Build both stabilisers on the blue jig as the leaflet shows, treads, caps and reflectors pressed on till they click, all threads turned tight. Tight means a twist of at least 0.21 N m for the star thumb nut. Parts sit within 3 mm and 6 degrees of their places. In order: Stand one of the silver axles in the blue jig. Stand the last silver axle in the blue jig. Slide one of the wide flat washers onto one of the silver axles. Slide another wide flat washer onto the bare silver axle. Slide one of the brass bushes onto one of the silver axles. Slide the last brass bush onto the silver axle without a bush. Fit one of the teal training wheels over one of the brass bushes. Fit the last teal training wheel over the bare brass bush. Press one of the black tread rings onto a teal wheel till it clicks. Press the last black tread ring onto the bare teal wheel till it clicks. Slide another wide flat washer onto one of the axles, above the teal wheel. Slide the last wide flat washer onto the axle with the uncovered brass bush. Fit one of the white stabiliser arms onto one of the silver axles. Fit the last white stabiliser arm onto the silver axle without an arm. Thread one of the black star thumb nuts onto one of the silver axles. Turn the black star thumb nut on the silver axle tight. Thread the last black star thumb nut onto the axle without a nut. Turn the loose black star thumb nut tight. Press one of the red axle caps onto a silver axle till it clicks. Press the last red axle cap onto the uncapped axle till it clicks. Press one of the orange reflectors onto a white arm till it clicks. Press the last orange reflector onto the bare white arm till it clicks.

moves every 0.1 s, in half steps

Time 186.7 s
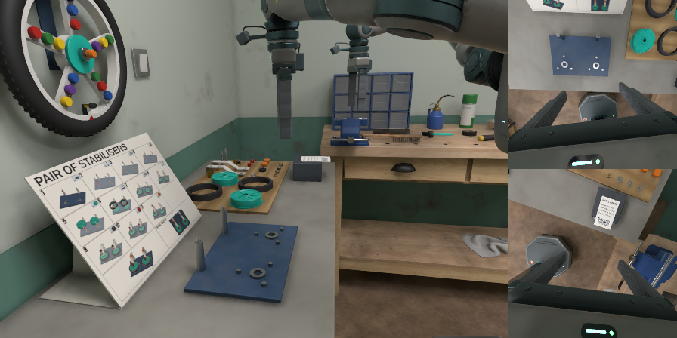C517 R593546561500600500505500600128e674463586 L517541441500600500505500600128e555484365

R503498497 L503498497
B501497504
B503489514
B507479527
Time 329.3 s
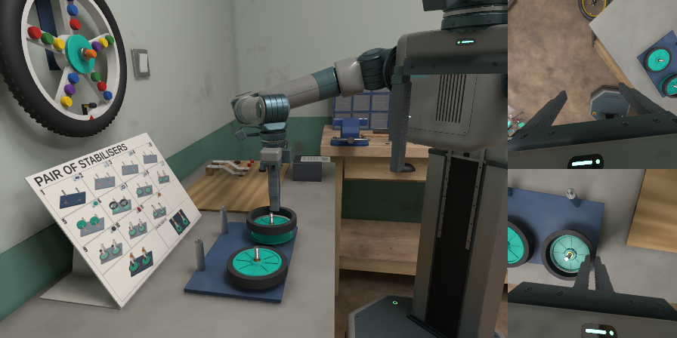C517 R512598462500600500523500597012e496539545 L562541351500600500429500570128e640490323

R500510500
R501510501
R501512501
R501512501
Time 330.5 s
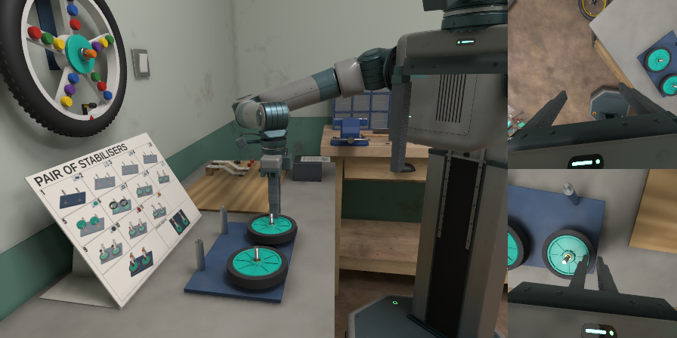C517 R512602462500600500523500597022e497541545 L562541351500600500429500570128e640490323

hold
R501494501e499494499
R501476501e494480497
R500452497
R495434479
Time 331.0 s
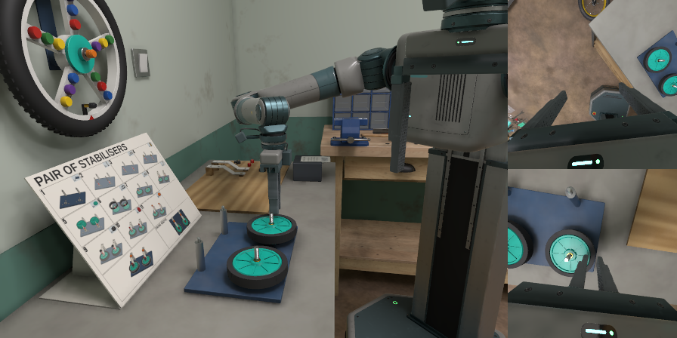C517 R512597461500600500523500597022e496538545 L562541351500600500429500570128e640490323

R491430457500500500540
R485456433500500500540
R483490423500500500540
R489530441500500500540
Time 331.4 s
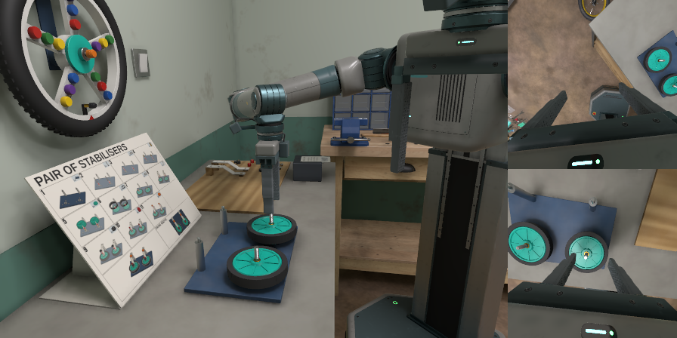C517 R509591450500600500523500597094e494534535 L562541351500600500429500570128e640490323

R494554468500500500534
R500556492
R500546500
R501534501
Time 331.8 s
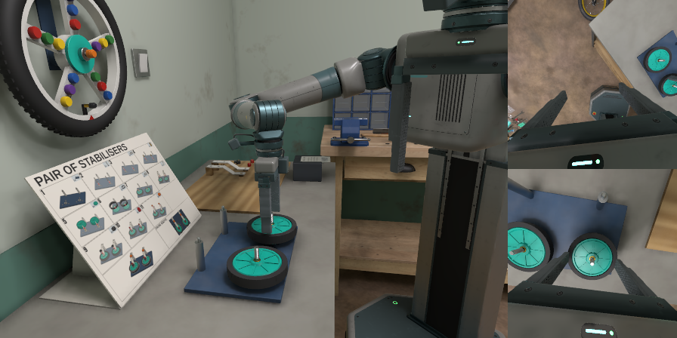C517 R508600448500600500523500597114e495539531 L562541351500600500429500570128e640490323

R501528501
R501524501
R501524501
R500526503
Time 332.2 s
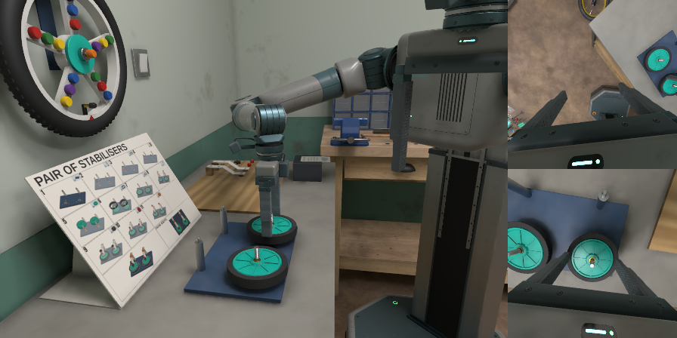C517 R508602448500600500523500597114e496541531 L562541351500600500429500570128e640489323

hold
hold
R500502503
R502476504
R501434514
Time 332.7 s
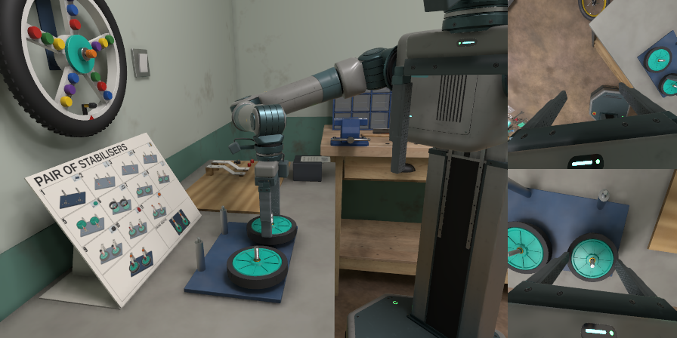C517 R508602448500600500523500597114e496541531 L562541350500600500429500570128e640490323

R502396531e486440522
R504402573
R503432613500500500460
R500466643500500500460
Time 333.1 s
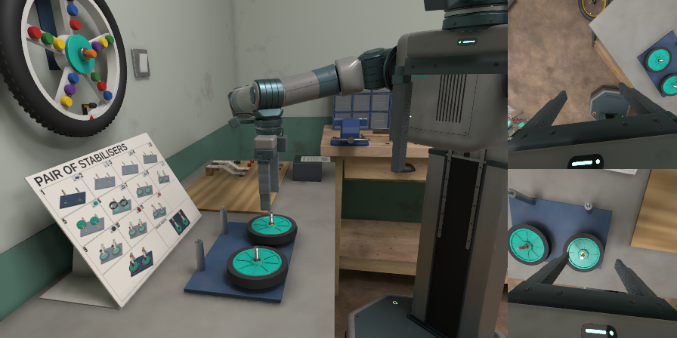C517 R508587457499600500523500597114e494532541 L562541350500600500429500570128e641490323

R498482654501500499460
R499492659501500499460
R502494658501500499465
R504496657
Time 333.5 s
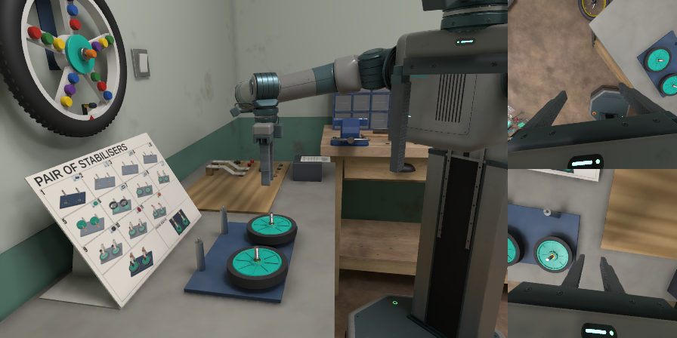C517 R508585484500600499523501597039e500529568 L561541351500600500429500570128e640490323

R504496657
R504498657
R504498657
R506500657
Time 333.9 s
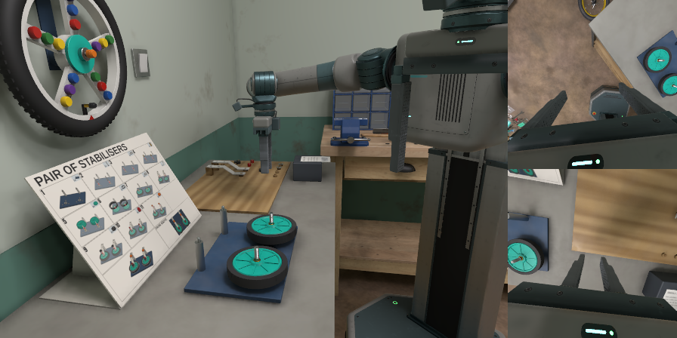C517 R508585511500600499523501597039e515523596 L562541351500600500429500570128e640490323

R506500657
R511504655
R516506655
R523506653
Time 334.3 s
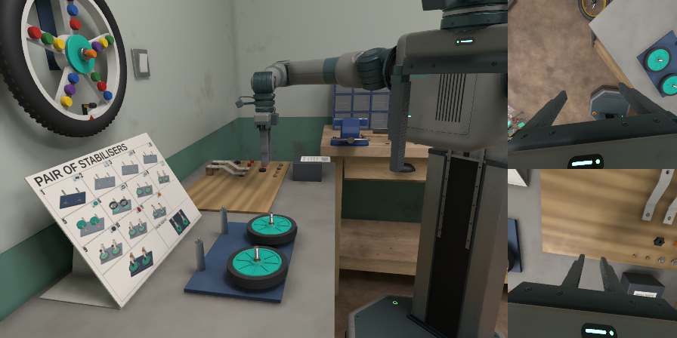C517 R510586537500600499523501597039e538511618 L561541351500600500429500570128e640490323

R529506653e645428578
R535506653e648432566
R539506651
R543508649
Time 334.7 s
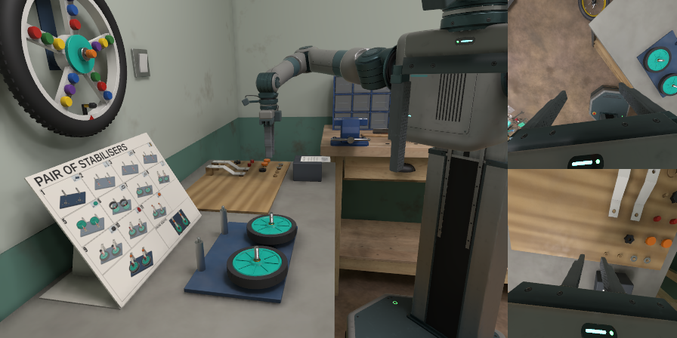C517 R515587563500600499523501597039e564499630 L561541351500600500429500570128e640489323

R547512648
R544518642
R542528630e600466509
R532542602e564486504
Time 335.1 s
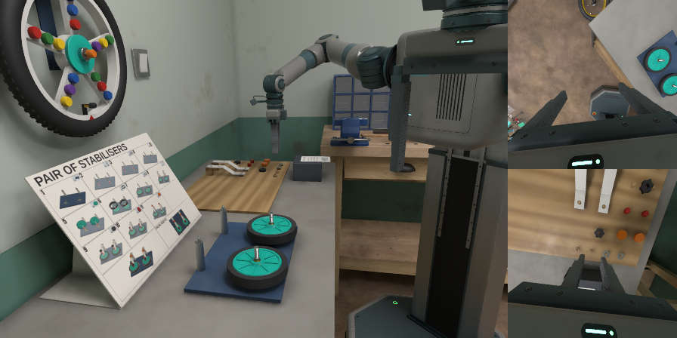C517 R522590588500600499523501597039e585489634 L562541351500600500429500570128e640489323

R522550568e528500501
R512544535e504506501
R506532514
R504518504
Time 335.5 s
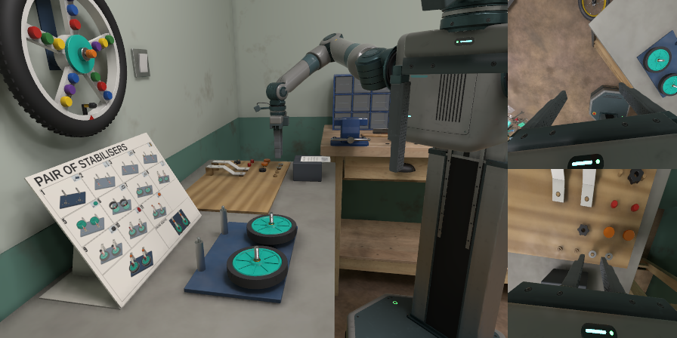C517 R525598597500600499523500597039e589490634 L561541351500600500429500570128e640490323

R501506501
hold
hold
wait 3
R504498498
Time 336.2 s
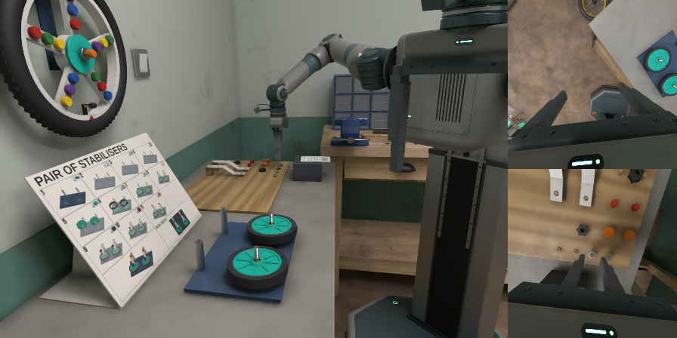C517 R525599597500600500523500597039e589490634 L561541351500600500429500570128e640490323

hold
hold
R501498499
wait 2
R503512500
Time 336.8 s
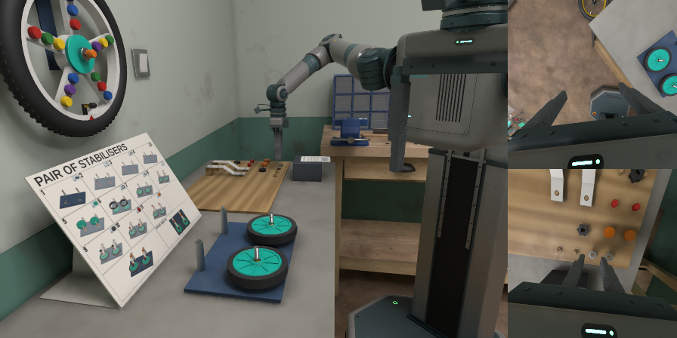C517 R525599597500600500523500597039e588490634 L561541351500600500429500570128e640490323

R503528500
R503542500
R500548500
R503542500
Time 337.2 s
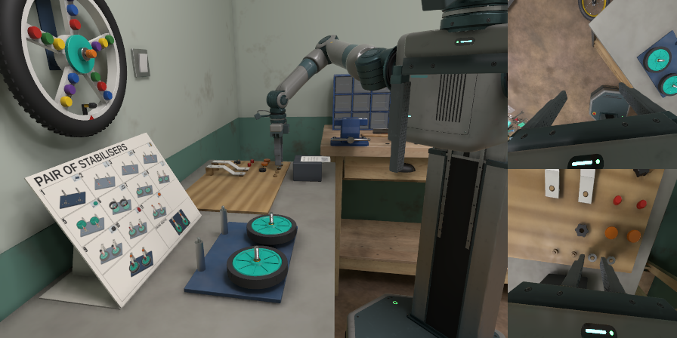C517 R525607597500600500523500597039e585491634 L561541351500600500429500570128e640490323

R503532500
R503516500
hold
R501500501
hold
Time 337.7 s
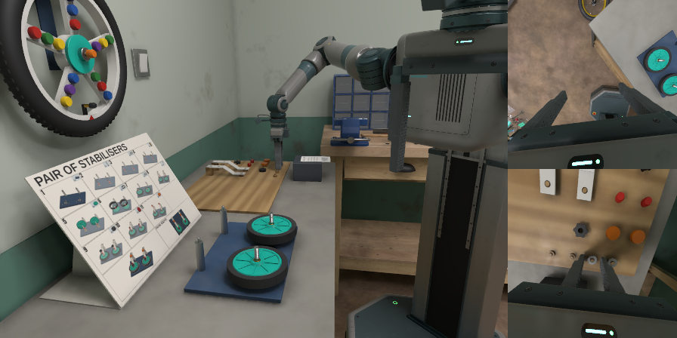C517 R525610597500600500523500597039e583492634 L561541351500600500429500570128e640490323

R501498501500500500480
hold
R501498499
hold
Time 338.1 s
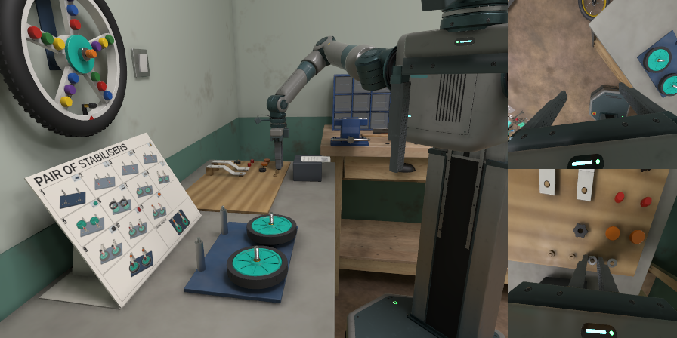C517 R525610597500600500523500597023e583492634 L561541351500600500429500570128e640490323

hold
hold
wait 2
R503474500e514498502
R501446499e526490502
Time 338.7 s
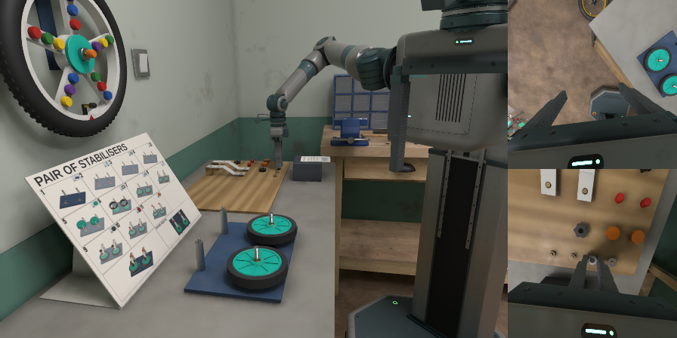C517 R525608597500600500523500597023e583492634 L561541351500600500429500570128e640490323

R498408485e534482501
R493388464e523480499
R479398425e483496498
R468426390e433518493
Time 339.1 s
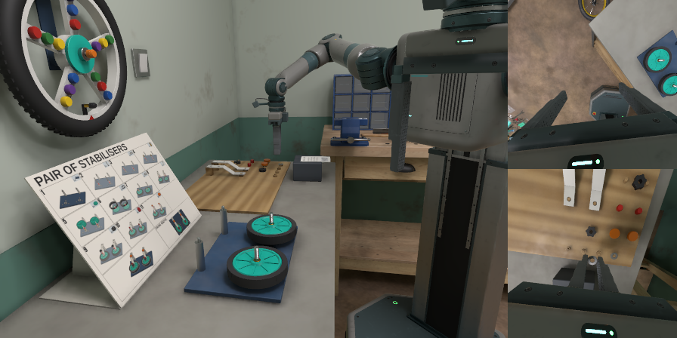C517 R523593591500600500523500597023e587490634 L562541351500600500429500570128e640490323

R458460362e387540487
R456482349e362554477
R458494344e348566465
R462498342
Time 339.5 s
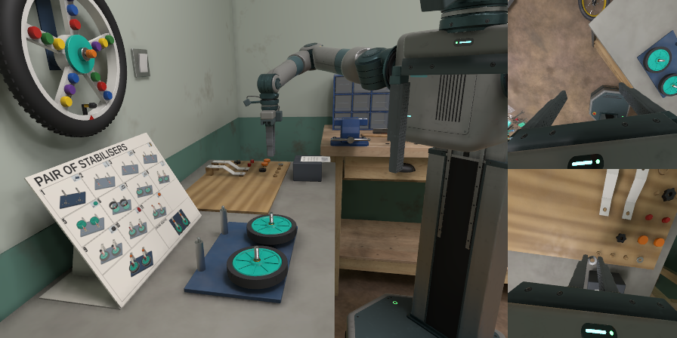C517 R514588564500600500523499597023e566498631 L561541351500600500429500570128e640490323

R468496342
R472496340
R478494340
R481494340
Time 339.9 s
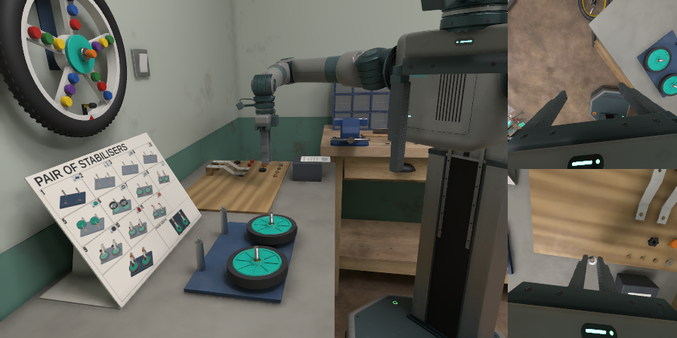C517 R509587536500600500523500597023e539511619 L561541351500600499429500570128e640490323

R483492339
R486492339e366562359
R489490339
R491490340
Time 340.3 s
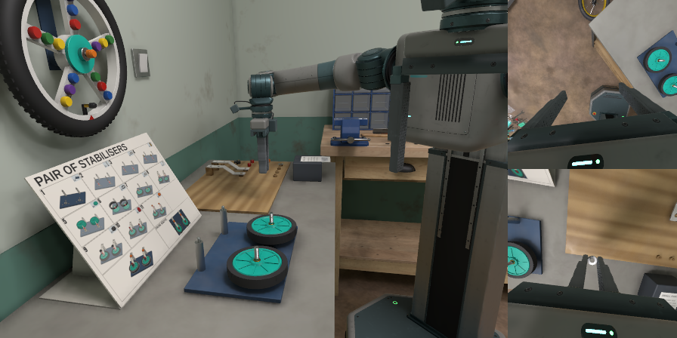C517 R506586509500600500523499597023e516522596 L561541351500600499429500570128e640490323

R493490340
R493490340
R492492339
R491492340
